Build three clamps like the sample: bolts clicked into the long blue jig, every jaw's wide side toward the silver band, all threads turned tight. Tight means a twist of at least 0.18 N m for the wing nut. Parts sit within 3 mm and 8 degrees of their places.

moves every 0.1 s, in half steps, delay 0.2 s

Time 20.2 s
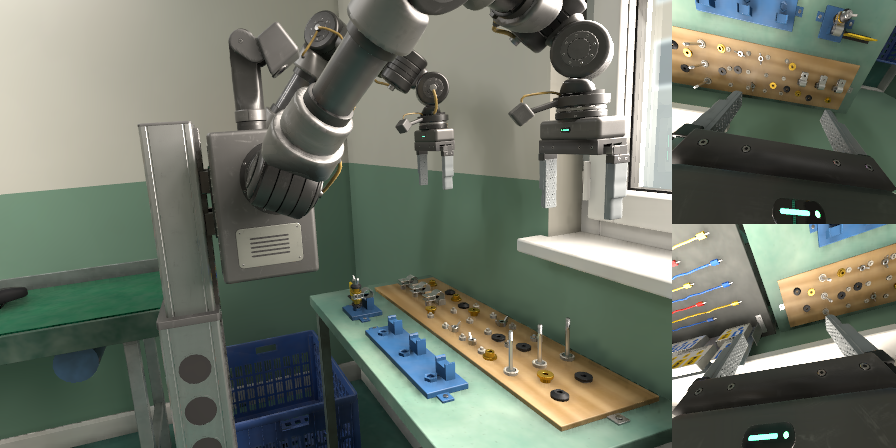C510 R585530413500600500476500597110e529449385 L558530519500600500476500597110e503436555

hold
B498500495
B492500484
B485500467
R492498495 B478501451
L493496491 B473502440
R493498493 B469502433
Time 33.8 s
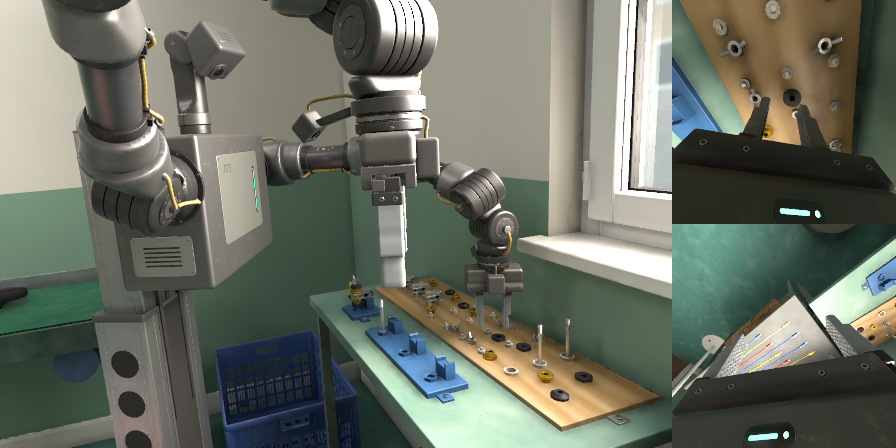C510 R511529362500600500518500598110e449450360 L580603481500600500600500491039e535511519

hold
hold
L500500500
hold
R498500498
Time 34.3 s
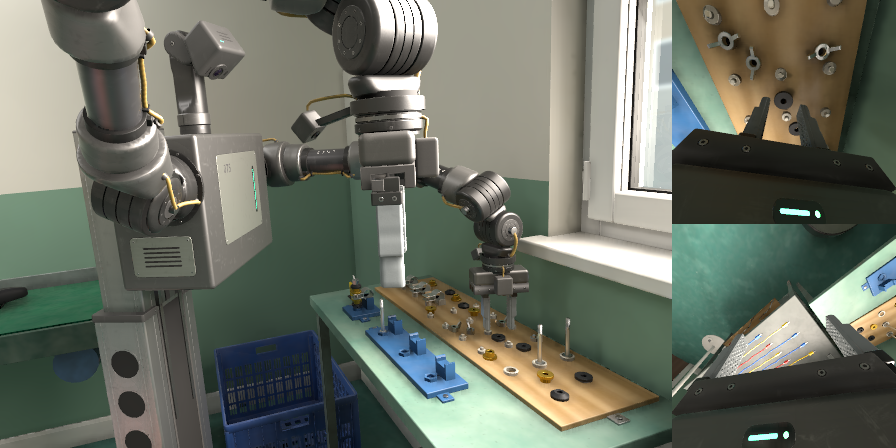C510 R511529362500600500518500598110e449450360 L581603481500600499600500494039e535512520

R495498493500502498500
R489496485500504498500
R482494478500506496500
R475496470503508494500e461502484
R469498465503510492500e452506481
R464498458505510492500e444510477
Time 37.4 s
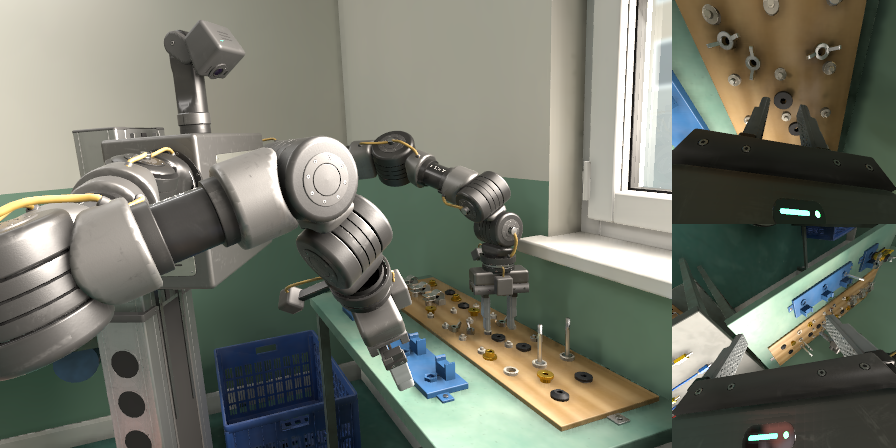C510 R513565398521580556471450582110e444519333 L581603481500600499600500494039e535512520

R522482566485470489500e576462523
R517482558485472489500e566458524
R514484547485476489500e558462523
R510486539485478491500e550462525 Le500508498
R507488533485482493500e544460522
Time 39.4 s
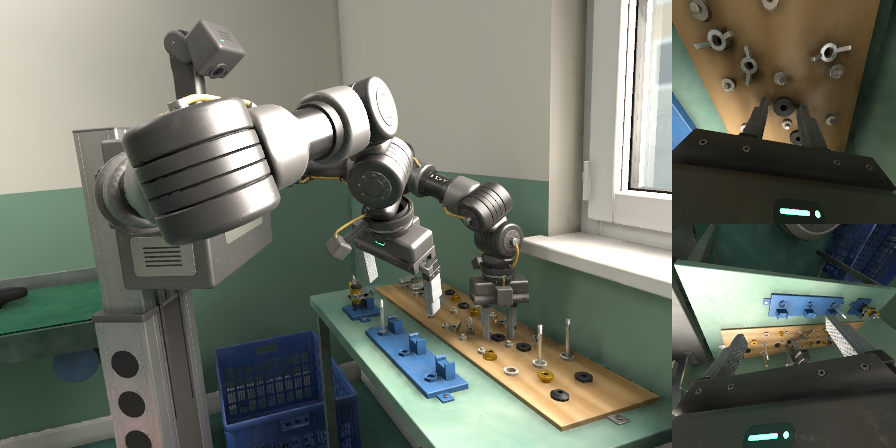C510 R521558420514590541434477572110e472501345 L580609481500600500600500494039e534517517

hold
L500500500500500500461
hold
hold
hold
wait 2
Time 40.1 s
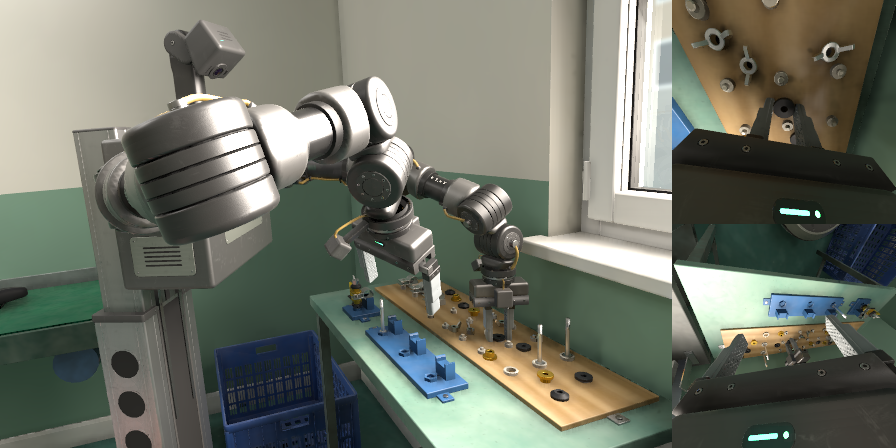C510 R521558420514590541434477572110e472501345 L580610481500600500600500494028e534518517

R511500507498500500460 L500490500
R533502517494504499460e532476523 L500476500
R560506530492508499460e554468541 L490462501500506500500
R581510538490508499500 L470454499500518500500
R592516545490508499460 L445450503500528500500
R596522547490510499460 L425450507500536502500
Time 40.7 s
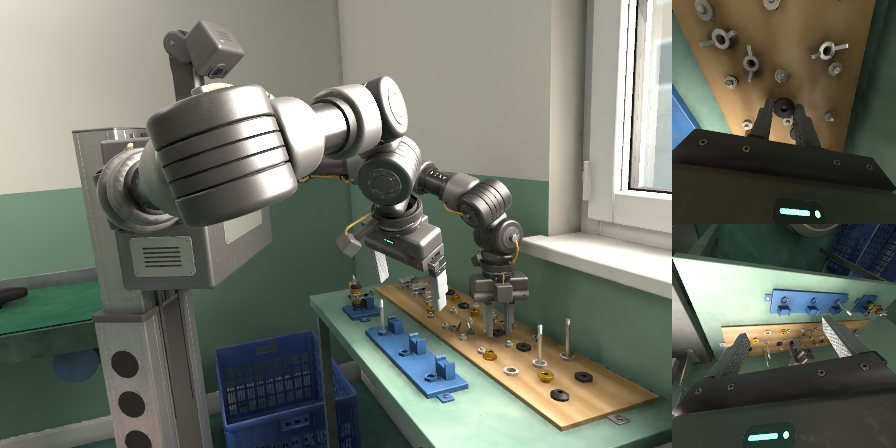C510 R528558423515591538436480574087e481497352 L579605481500600501600500491028e536512521

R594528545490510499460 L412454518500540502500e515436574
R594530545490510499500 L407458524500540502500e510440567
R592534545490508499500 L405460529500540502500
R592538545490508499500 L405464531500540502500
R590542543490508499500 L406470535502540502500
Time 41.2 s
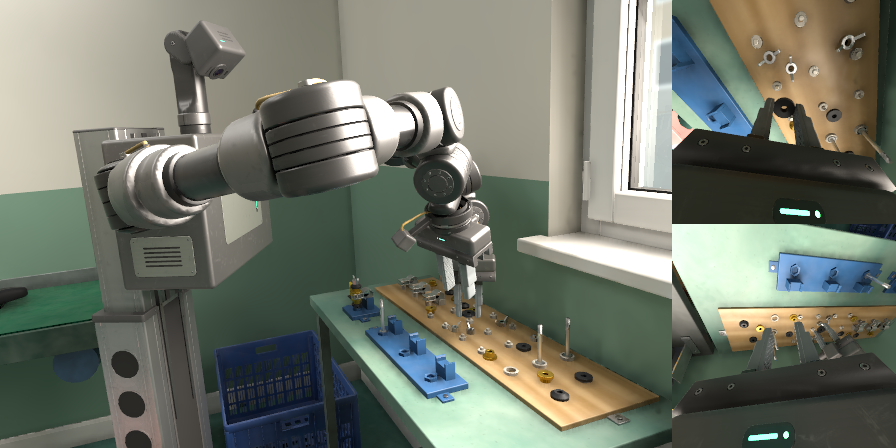C510 R551564434517594529442486580026e500497371 L560593484501600500592499462028e539497537

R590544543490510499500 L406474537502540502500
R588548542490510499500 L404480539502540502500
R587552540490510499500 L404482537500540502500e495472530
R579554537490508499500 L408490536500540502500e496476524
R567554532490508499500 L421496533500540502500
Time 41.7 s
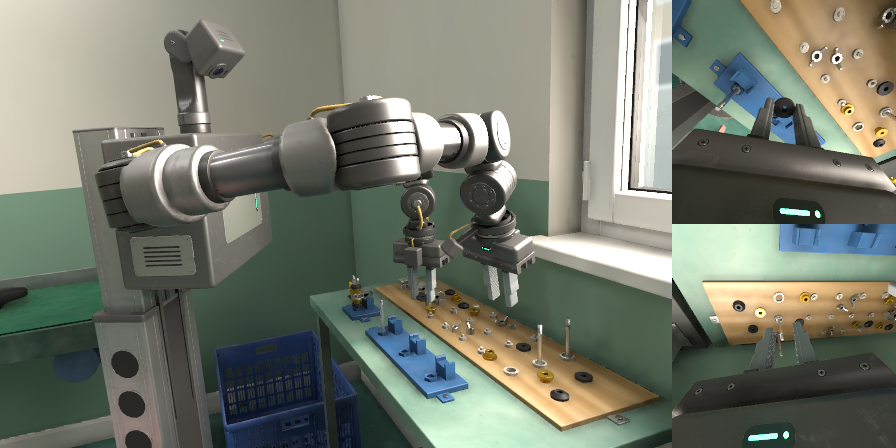C510 R573575445519596520448492585026e513502397 L538587492501600500575500433028e539490548

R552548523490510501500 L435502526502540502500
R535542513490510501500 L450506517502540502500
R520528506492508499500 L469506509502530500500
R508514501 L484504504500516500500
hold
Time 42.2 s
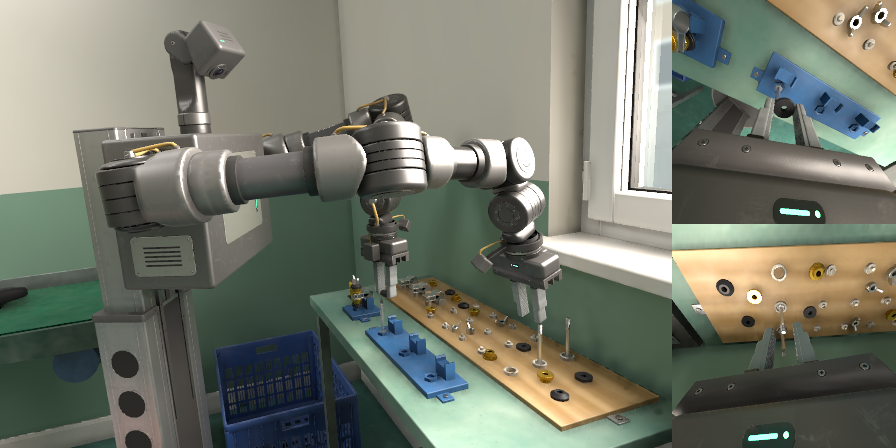C510 R586586451519598511454499589026e518508419 L522586499500600500549500413028e538488549

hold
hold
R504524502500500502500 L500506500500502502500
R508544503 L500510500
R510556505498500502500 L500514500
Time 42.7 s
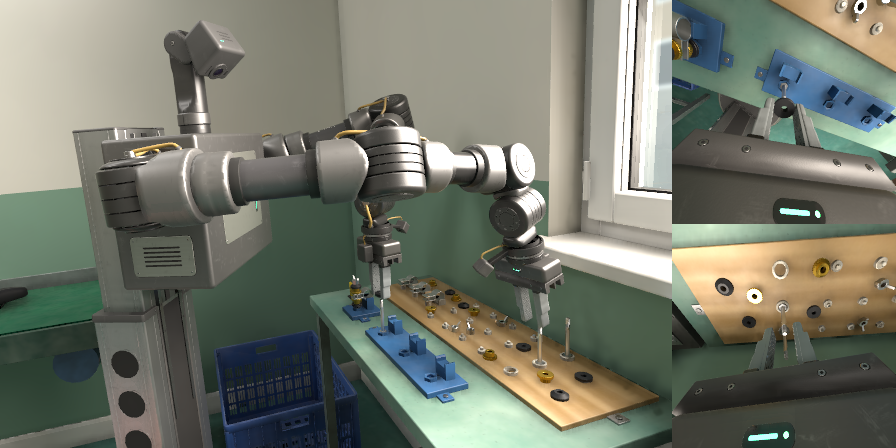C510 R587588451519598510455500589026e519509421 L521587499500600500545500411028e539488549

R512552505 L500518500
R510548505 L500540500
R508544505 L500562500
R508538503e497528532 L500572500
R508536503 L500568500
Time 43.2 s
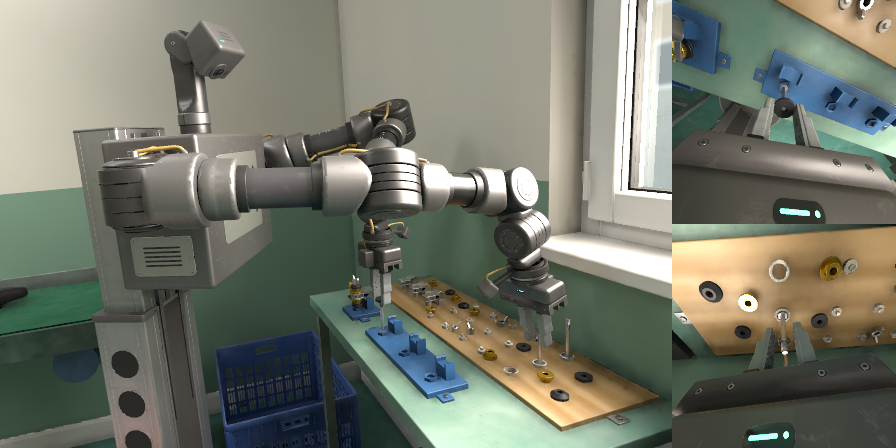C510 R589600452518598509455500589026e518519431 L520593499499600500544501410028e540495548

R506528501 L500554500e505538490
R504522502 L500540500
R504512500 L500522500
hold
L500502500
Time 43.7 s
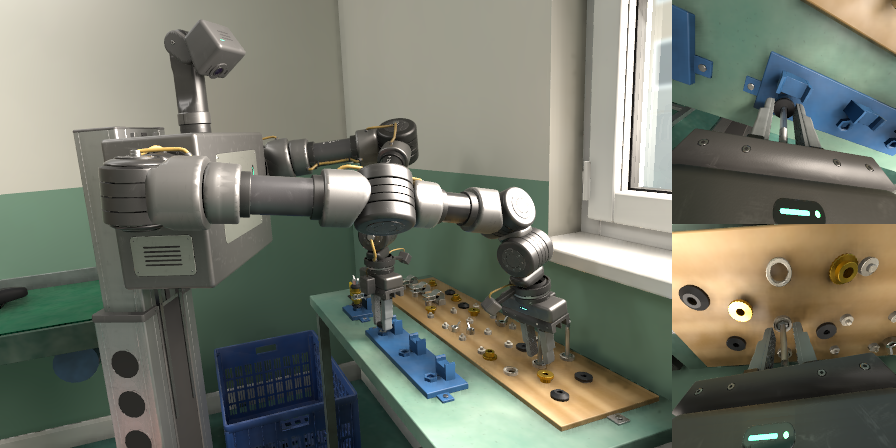C510 R591607452518598509455500589026e517524438 L520606499499600500544500410027e541504546

R500500500
R500500500500500500474 L500502500500500500510
L500502500500500500509
hold
hold
hold
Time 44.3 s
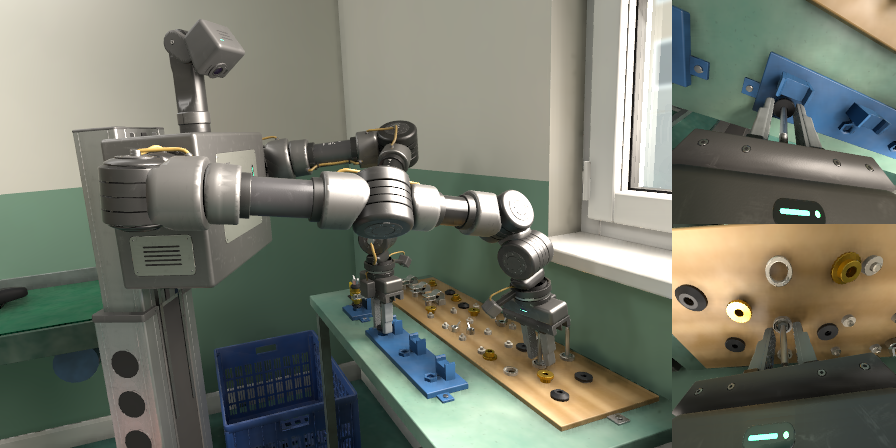C510 R591608453518598509455500589017e517525439 L521607499499600500544500410036e541505546

hold
R498492500 L500488500
R498478500 L500470500
R490466503 L504452504500498500500
R471458509 L511442509500496500500
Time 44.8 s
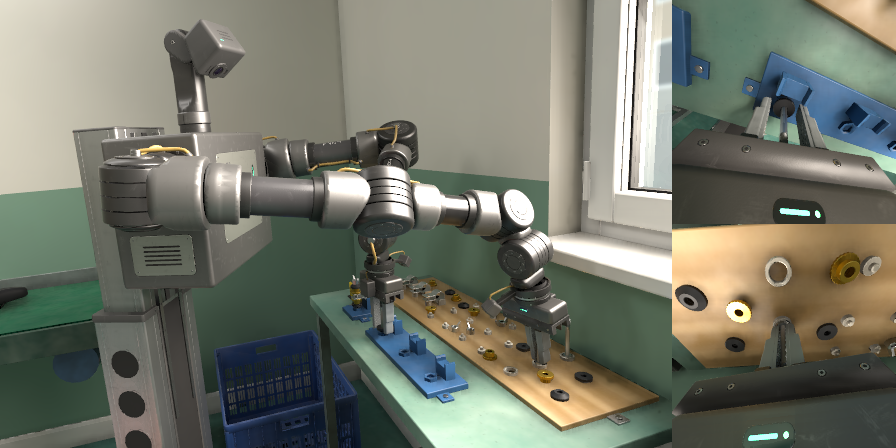C510 R591606453518598509455500589007e517523438 L521605499499600500544500410036e541503546

R452452516 L522442518500492500500
R428456523 L541458534500488500500
R409464530 L558474548500486500500
R396472537 L571488557500484500500
R392480538e493480445 L573498559500484500500
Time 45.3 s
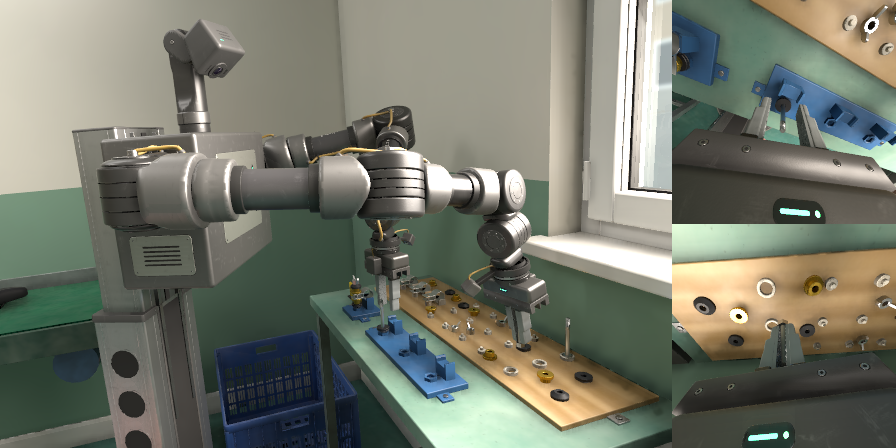C510 R578597457519598509455501589007e518515415 L528594505500600500551500414036e540494557

R390488538e493470463 L573506559500484500500e492500560
R390494536e496464480 L569510557500484500500
R388498536e497476488 L569516553500484498500
R388504536e500484502 L564522550500484498500
R388512536e502482516 L552528541500484500500
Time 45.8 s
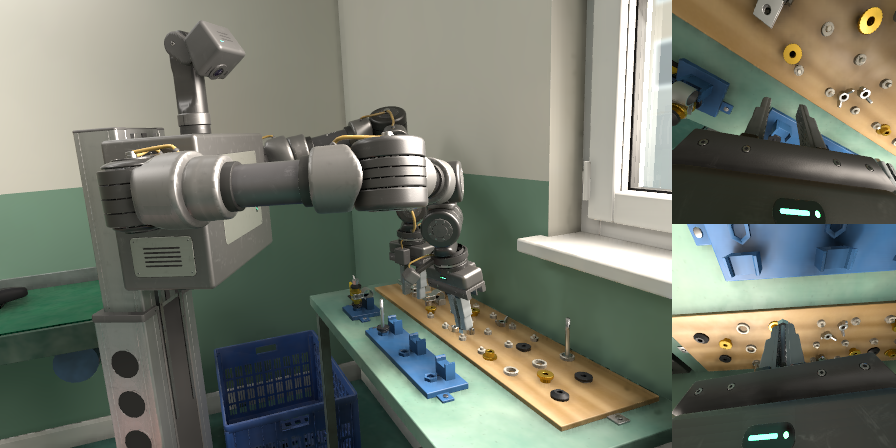C510 R552593466520598509455501589007e517509406 L545595519499600500562500421036e539495571

R396520535e504490520 L539528532500484500500
R417536526e506516525 L522530520500484500500
R442548519e504532520 L513526511500486498500
R469550509
R488544503
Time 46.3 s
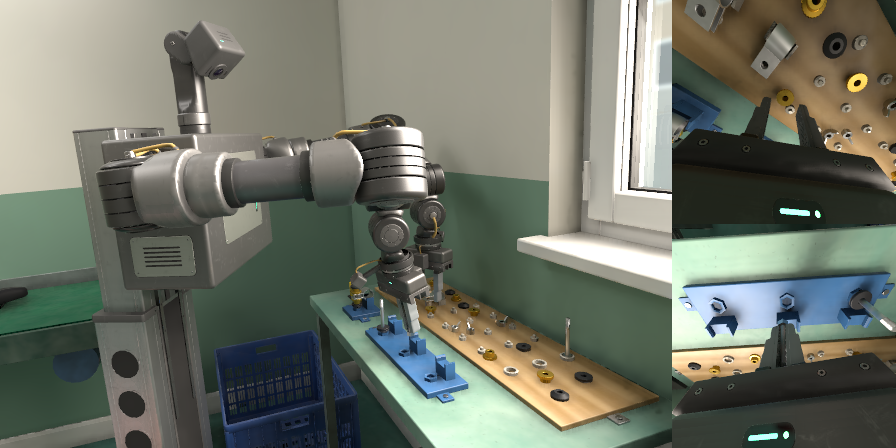C510 R531598473519598509455501589007e517510410 L554602526499600500572500430036e539499575

R500520500
R500508500
hold
hold
R500502498502500500500
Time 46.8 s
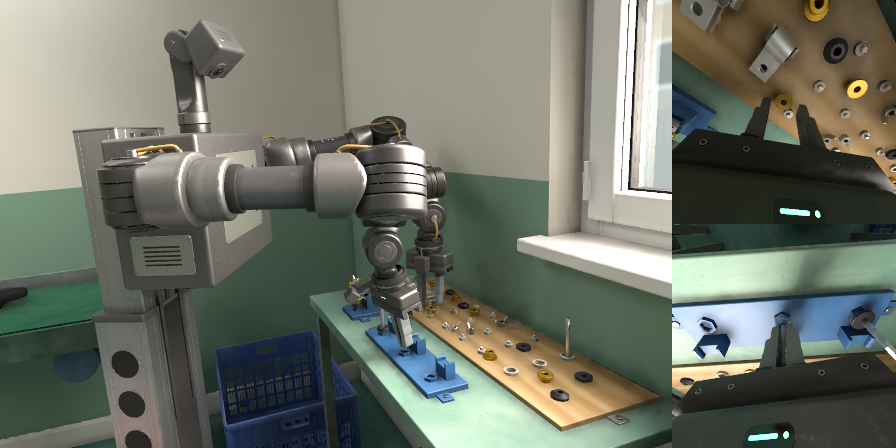C510 R529604473518598509455500589007e518514411 L554603526500600500572500431036e539500575

R500506498
R500510498
R500512500
R500512500
R500510500
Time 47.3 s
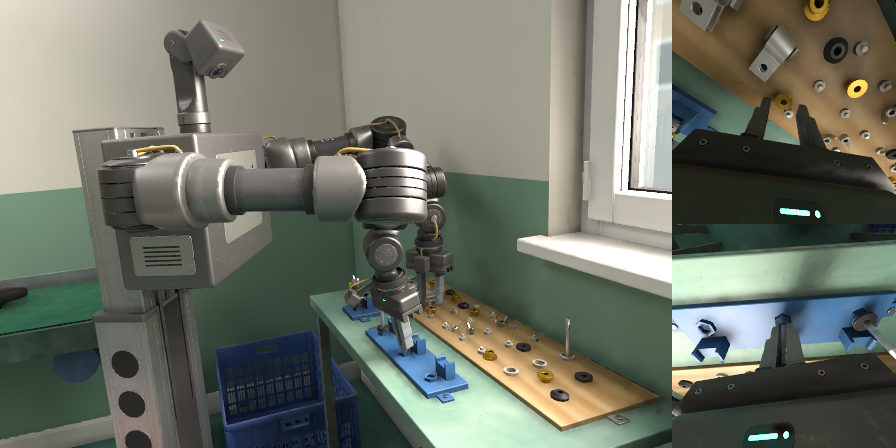C510 R530606473518598510455499589007e517516410 L554603526500600500572500431036e539500575

R500514500
R498518500
R498526500
R498532500
R500532500
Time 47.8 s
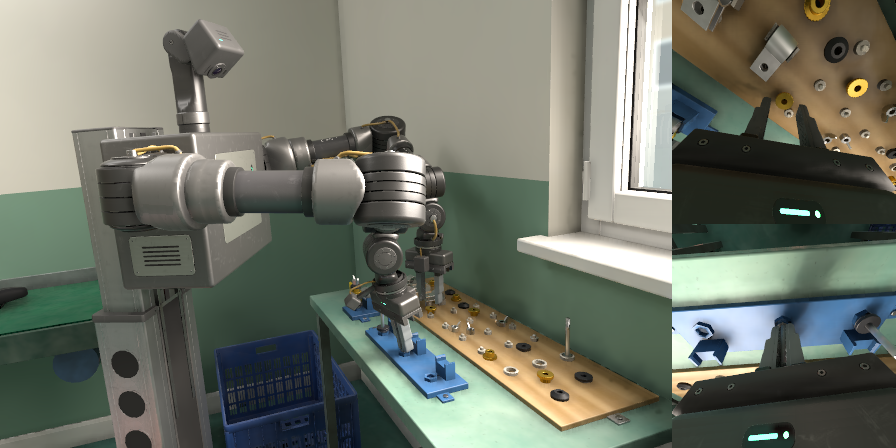C510 R530607473519598509455500589007e517517411 L554602526500600500572500431036e539500575

hold
R498520500
R498508498
R498502500
R498496500
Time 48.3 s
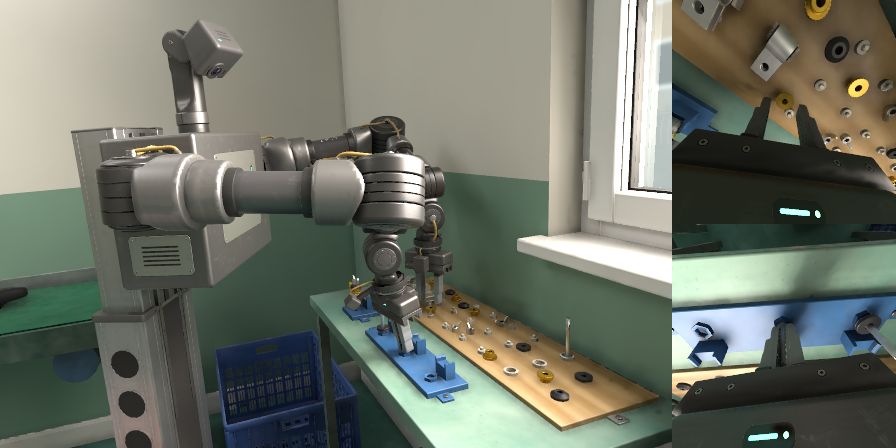C510 R530607473519598509455500589007e517517411 L554603526500600500572500431036e539501575

hold
hold
hold
L498516498
L496530498502500500500
L496534498
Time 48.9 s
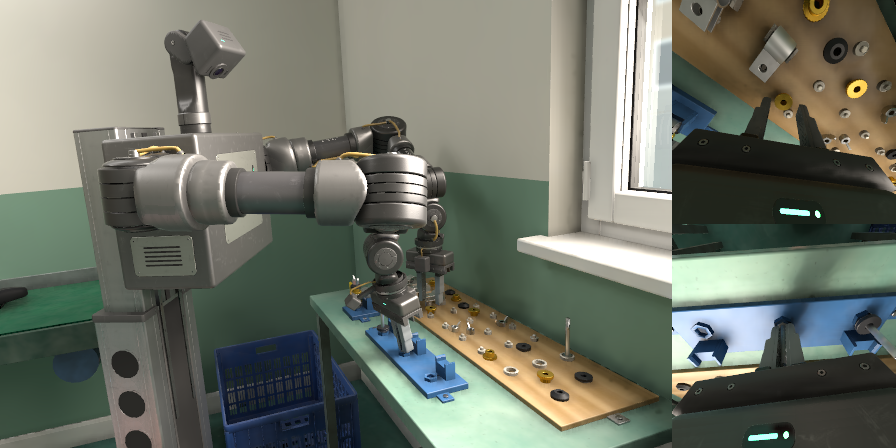C510 R530607473518598509455500589007e517517411 L554603526500600500572500431036e539501575

L498524500
L500514500
L498508500
hold
hold
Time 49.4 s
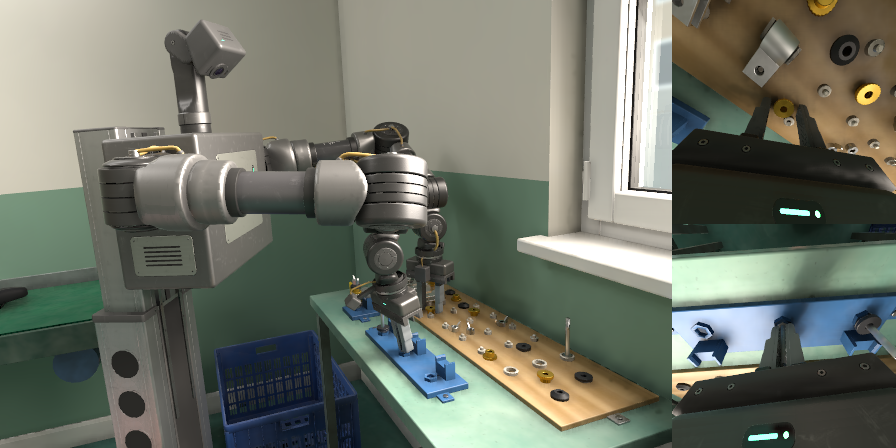C510 R530607473518598509455500589007e517517411 L554609526500600501572501431036e540505574

hold
R498496500500500500513 L500498500500498500464
hold
hold
hold
hold
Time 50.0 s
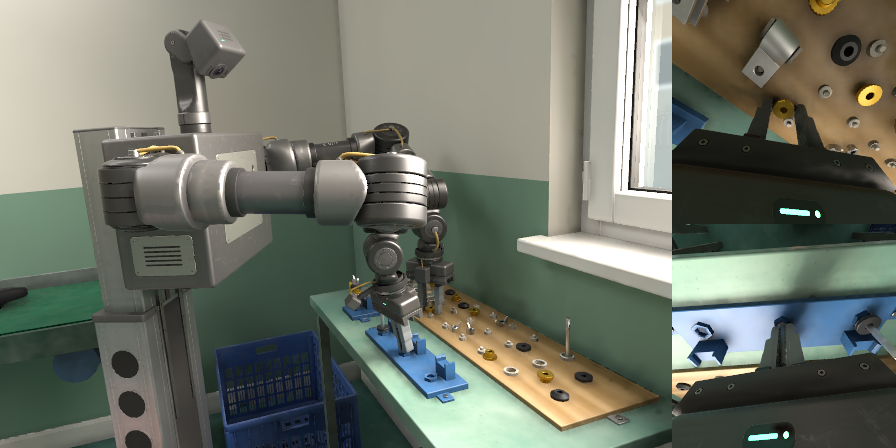C510 R530607473518598509455500589007e517517411 L554609526500600501573501432027e540505574

hold
hold
R500500498
R500486498 L500494500
R500460500 L500484500
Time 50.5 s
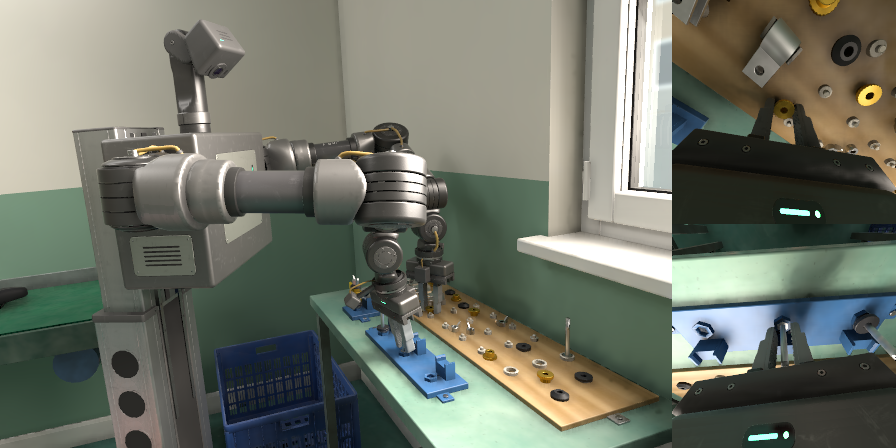C510 R529607473518598509455500589020e517517411 L554609526500600501573501432027e540505574

R500428500 L498470500500502500500
R500404500e497416494 L496460498500504500500
R512404499500504498500e492396497 L489452491500506500500
R538414498502510496500e490408501 L476446480500510500500
R569442494502516496519e492444497 L461446470500514500500
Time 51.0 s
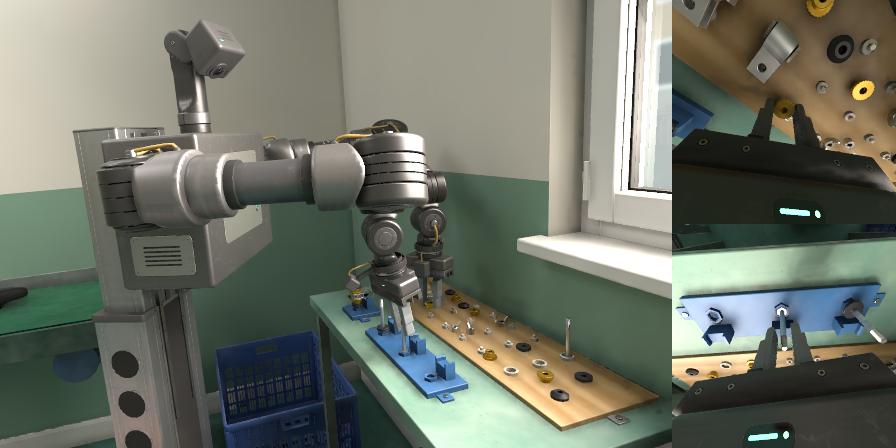C510 R530593473519598510455500589020e517502410 L554603525500600500572500430027e539501575

R593476491503520494500 L451452461500514500500
R607502490503522494500 L446458455500514502500
R615518491503522492500 L442460450500514502500
R615528491503522492500 L438466450500514500500
R611534490501524490500e509532537 L434470450500514500500e501474450
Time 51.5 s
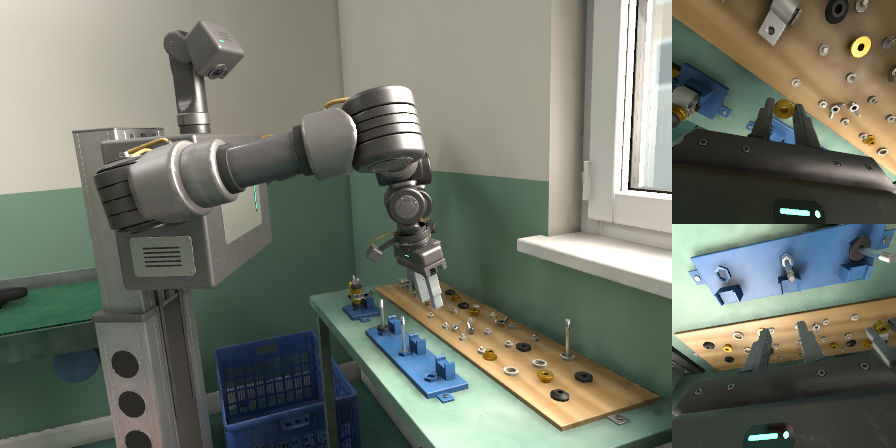C510 R549583472524597508469499595039e516498412 L543591517500600500564500423027e538492569

R607540490501524490500e510536545 L436478452500514500500e499474446
R605546492501522490500e509542555 L438482452500514502500
R597556493501522492500 L444490455500514502500
R583556494501524490500 L453496462500514502500
R563554494501524490500 L463502470500514500500
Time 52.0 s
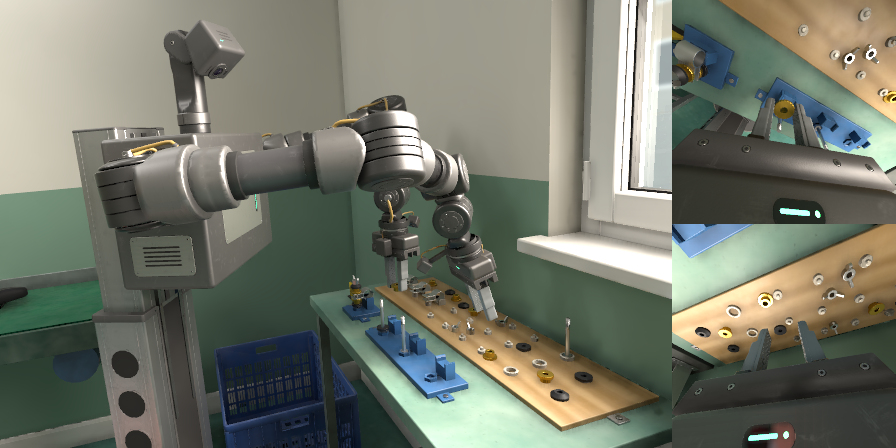C510 R575592470531595504487499599039e519507423 L528585505500600500555500416027e538487556

R543546496499524490500 L470506477500514500500
R524534498499518492500 L479506484500512500500
hold
R502506500500504498500
hold
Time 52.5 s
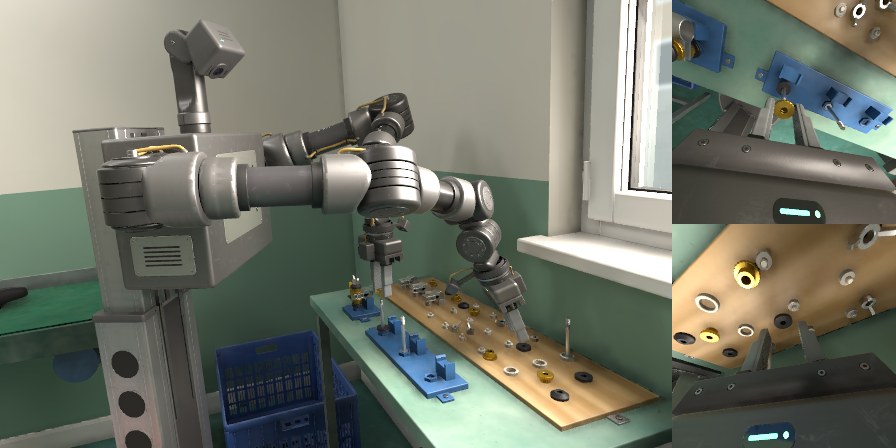C510 R587603468537593499505500600039e518517432 L521586499500600501545501411027e538487549

hold
R502506498 L500502502
R504512498 L500506502498500500500
R506516499498500500500 L500512502
R504516500e495520506 L500518502
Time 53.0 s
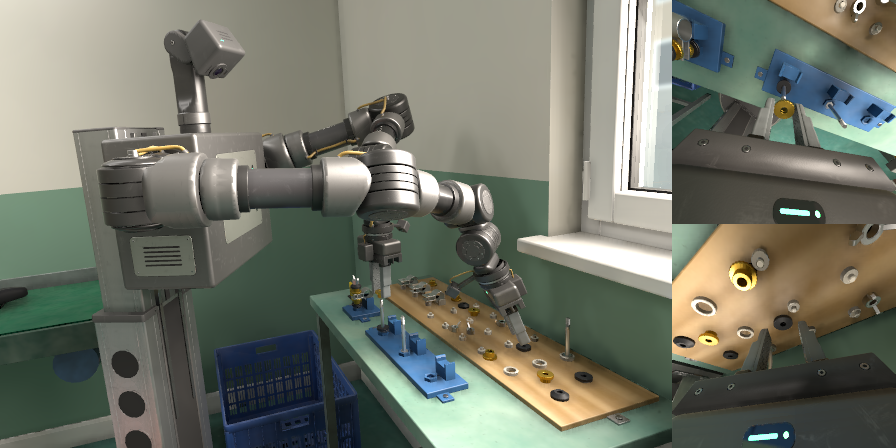C510 R588604468537593498506500600039e518518432 L521586499500600500545500411027e539488549

R504514498 L500536500
R504512498 L500554500
R506510499 L498562500
R504510500 L498558500
R502508502 L500546500
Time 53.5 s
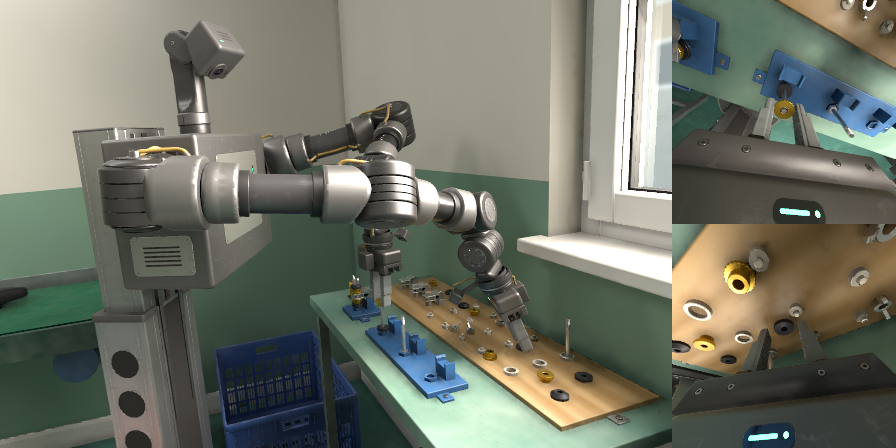C510 R589607468537593497506500600039e518522434 L521594499500600500545500411027e540496548

R502506502 L500534500
L500520500
R502502498
L500502500
hold
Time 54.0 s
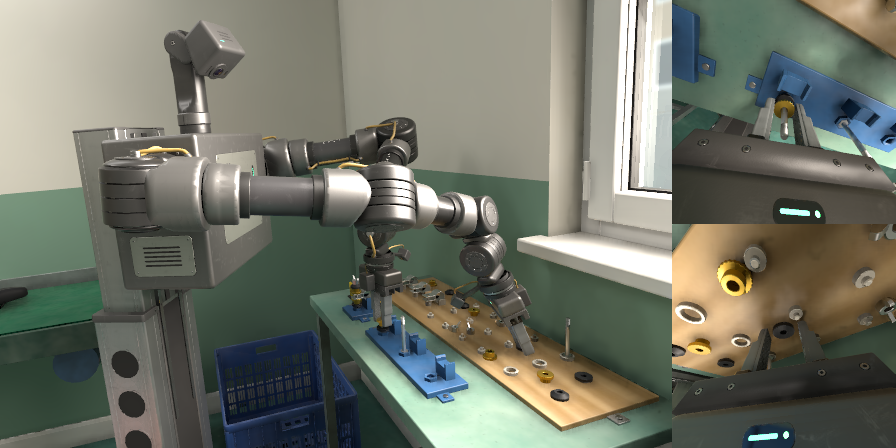C510 R590609468537593497506500600039e518523436 L521604499500600500545500411027e541503547

hold
R500500500500500500461 L500500500500500500510
L500500500500500500507
hold
hold
hold
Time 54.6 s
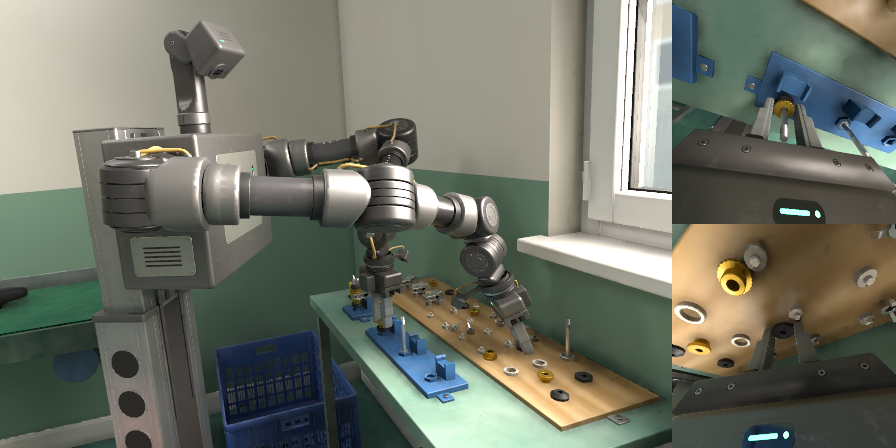C510 R590609468537593497506500600028e518523436 L521604499500600500545500411036e541503547

hold
R498494500 L500486502
R498482500 L500460504e495460506
R496466500500498500500 L506436519500502500500
R492454501500494500500 L516426546500504500500
R476448504500490500500 L523432574500506500500
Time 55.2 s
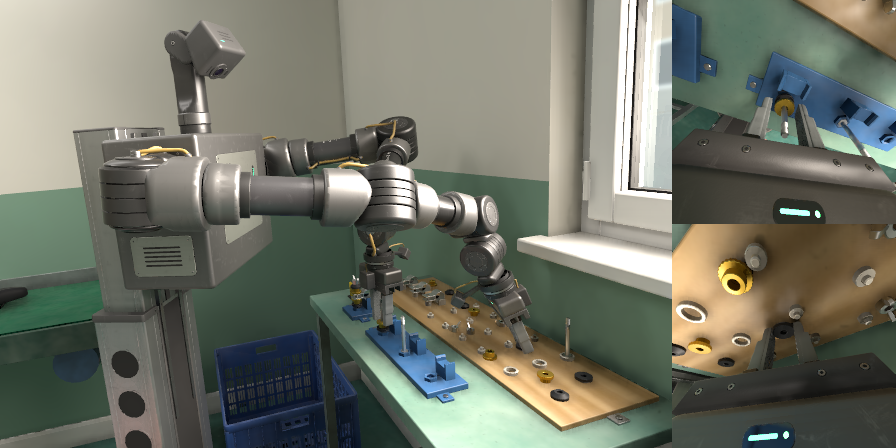C510 R590607468537593497506500600027e518521434 L521599500500600500545500411034e540497549

R453448506500486500500 L531444595500506500500
R433450506500484500500 L534458606500506500500
R421456507500482500500e499458430 L534470608502506500500e471474622
R413462506500482500500e496462439 L534478610502506500500e463482617
R411468506500482502500e493468447 L536484610e459492613
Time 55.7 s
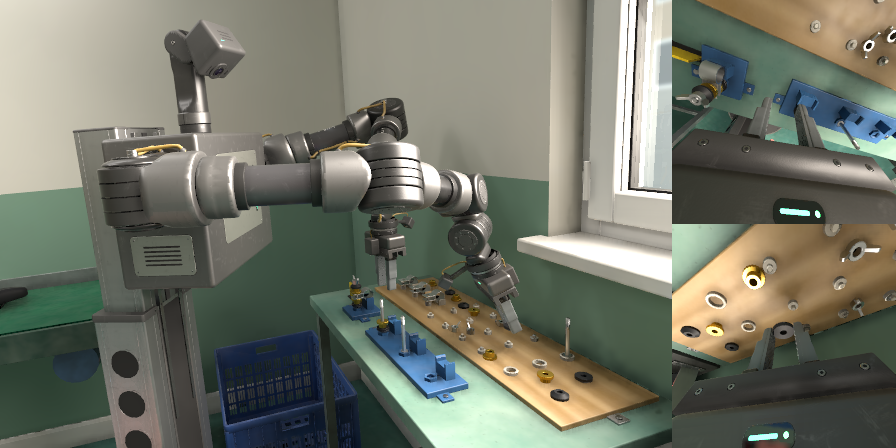C510 R580595469538592501496500600027e519511420 L527585520500600499541499409034e536487576

R409472508500482502500e492474453 L538490612500504500500e453500612
R409476508500480502500e493474463 L538496612500506500500
R407480507500480502500 L536504610500506500500
R407482505500482502500 L536510608500506500500
R407486507500482502500 L534522608502506500500
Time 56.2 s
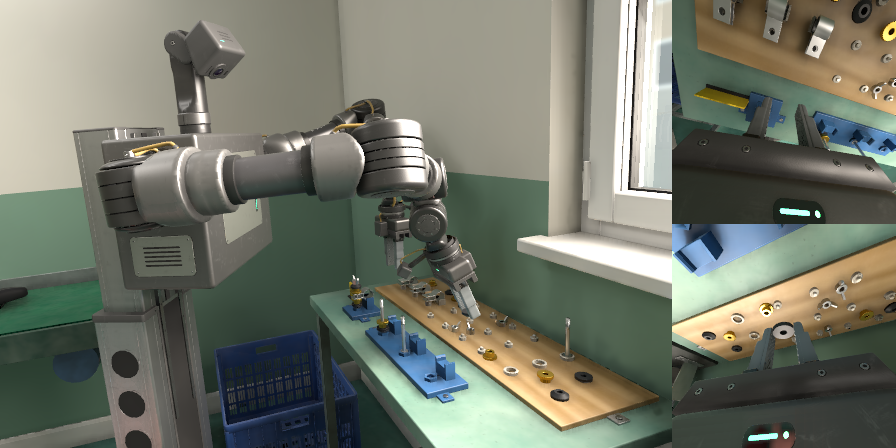C510 R559588471538592507480501598027e517504410 L536583546500600499536499407034e524487603

R409490508500482502500 L534534606502506498500
R415496508500482502500 L529548593502506498500
R427500505500482500500 L525560575500506498500
R441504505500482500500 L517562550500506500500e490548521
R455508504500482502500e498500496 L510554527e497542514
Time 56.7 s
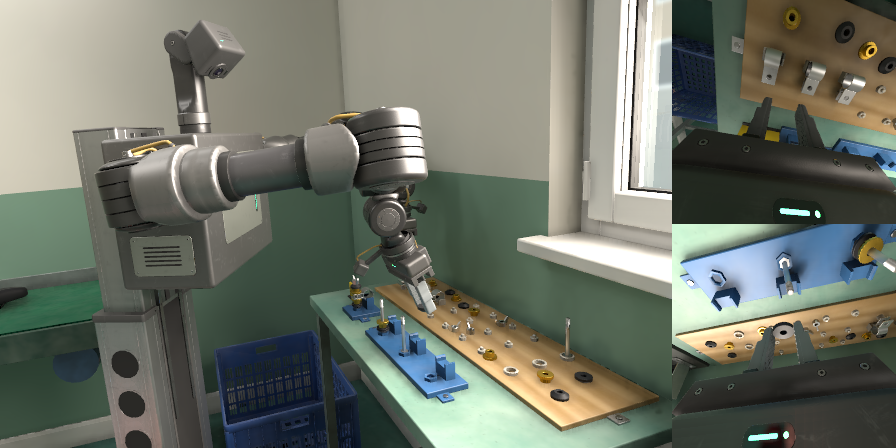C510 R537585472536592513466500594027e516502406 L544590571500600500532500405034e515496618

R472508503500486502500 L505536509500504500500
L502516502
R494502499 L500504498
R498500500500498500500
hold
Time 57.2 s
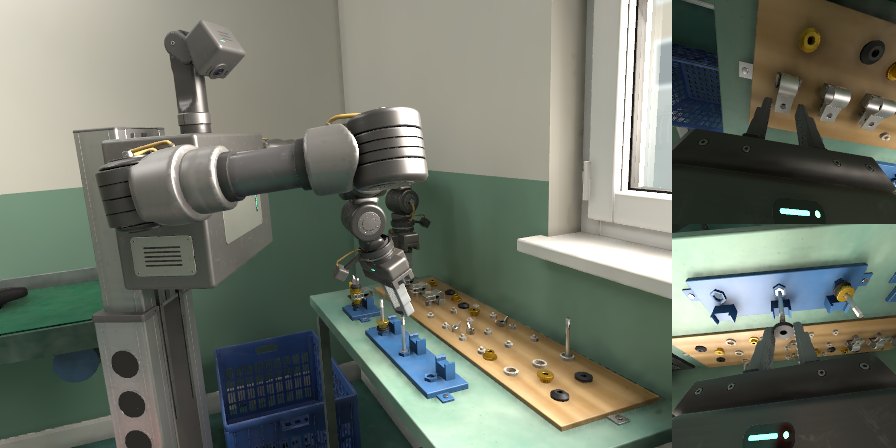C510 R529586473534593517456500590027e516502406 L546600576499600499529500404034e515502620

hold
R502504500 L500506500502500498500
R502508500 L498512500e502514500
R502512498 L498518500e502524500
R500518500 L500516500e500520504
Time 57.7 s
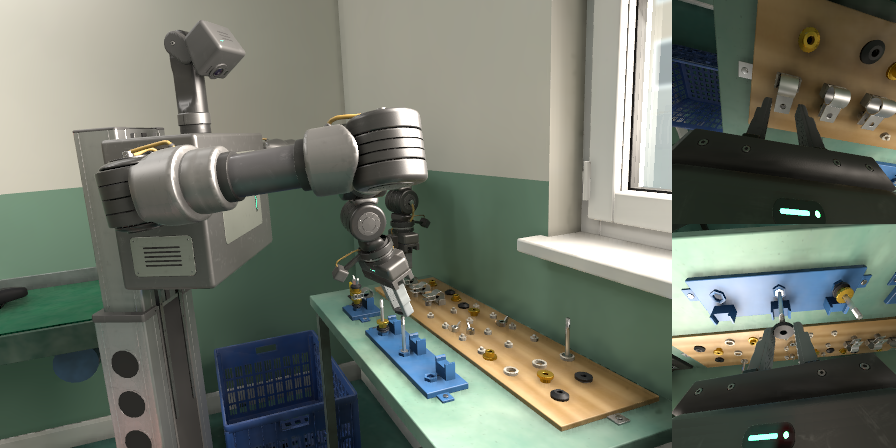C510 R529587473534593517455500589027e516503405 L546601576500600500528500404034e515503619

R500540500 L500516500e502514498
R500562500 L500512500e500510502
R498574500 L500514500e502510498
R500566498 L502510500
R500554500 L500508500
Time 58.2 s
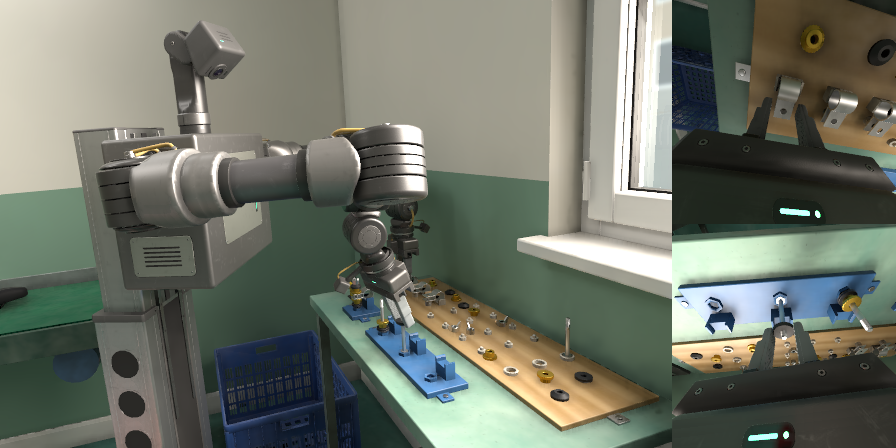C510 R530598473534593517455500589027e517512406 L546605576500600500529500404034e515506620

R500540500500502500500 L498506500
R498524500
hold
R500502500 L500502500
hold
